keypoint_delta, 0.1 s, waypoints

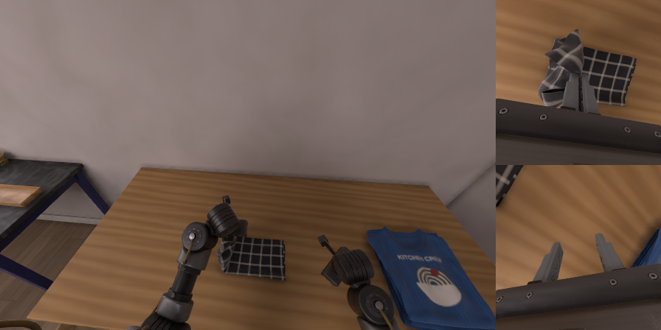R 294 717 274, 11 93 36, 70 -33 63, 50. L -49 662 372, 9 93 35, 99 -5 -11, 3. Base. Head 7 41. Camera 1649, 0 66 75, 100 0 0

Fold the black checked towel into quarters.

R500500501500500499500501500 L548529497487503496496501495 B500500500 E501500
